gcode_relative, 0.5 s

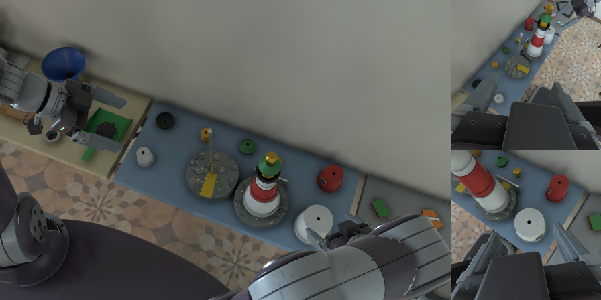R 386 -310 150, 46 44 -77, 69 -73 -1, 94. L 344 186 363, 31 -66 -69, -90 -43 0, 94. Base. Camera 34 -185 1098, 42 17 -89, 39 -92 0

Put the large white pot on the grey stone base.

T1 G91 G1 X17.8 Y-1.8 Z-23.8 A2.5 B-2.4 C8.2 S94.0
T2 G91 G1 X0.4 Y-0.3 Z-0.1
